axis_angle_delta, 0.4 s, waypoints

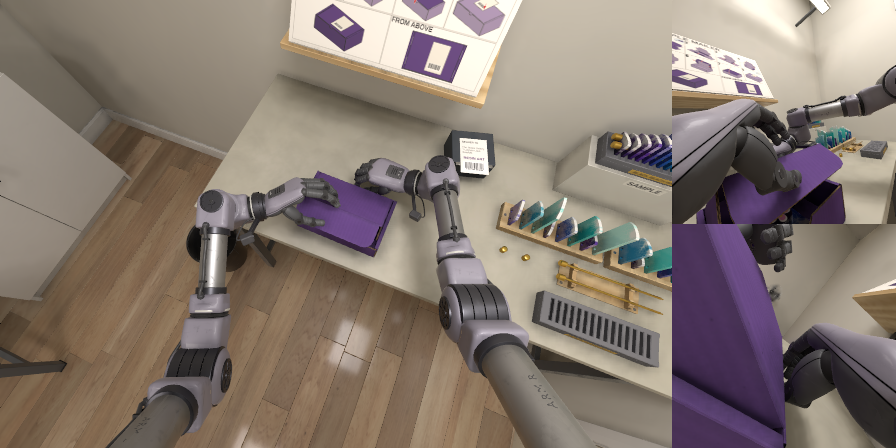R 624 -76 898, 20 46 -86, 35 79 50, 12, tips 15 33 124, 22 60 125, 5 60 125, -12 61 122, -31 62 109. L 495 21 1017, -15 -83 -53, -50 53 -68, 47, tips 15 -16 124, 23 -78 125, 5 -78 125, -14 -79 122, -35 -79 110. Base. Head 0 69. Camera 216 0 1661, 36 0 -93, 0 -100 0

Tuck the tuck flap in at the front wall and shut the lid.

right position: 0.0 0.0 0.0; gripper: 1.3; thumb: 0.0 -0.1 0.0; index: 0.0 0.0 0.0; middle: 0.0 0.0 0.0; ring: 0.0 0.0 0.0; little: 0.0 0.0 0.0
left position: 1.3 -0.6 -2.3; rotation: 0.78 -0.50 -0.38 0.1; gripper: 4.8; thumb: -0.1 0.1 0.1; index: 0.0 0.1 0.0; middle: 0.0 0.0 0.0; ring: 0.0 0.0 0.0; little: 0.0 0.0 0.0
base: 0.0 0.0 0.0
